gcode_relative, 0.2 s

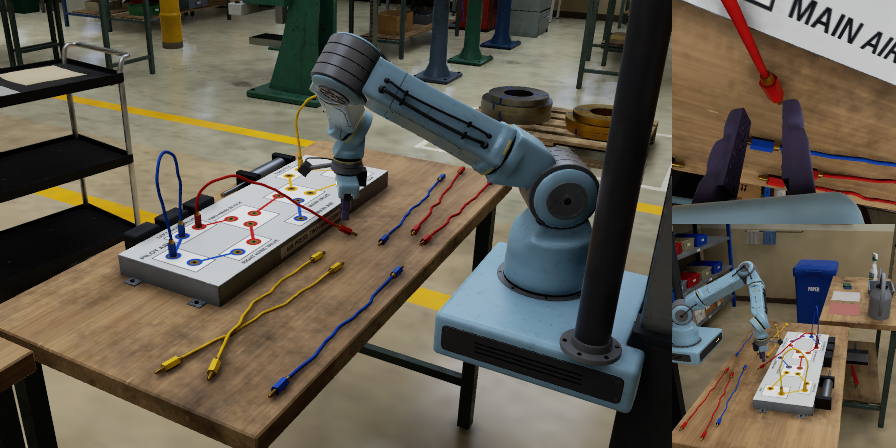R 529 -94 62, 4 2 -100, 56 -83 0, 26. Base. Camera -180 1164 685, 46 -79 -42, -86 -50 1

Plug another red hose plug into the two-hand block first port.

G91 G1 X1.2 Y0.8 Z-19.0 A-2.9 B4.2 C-0.6 S26.3
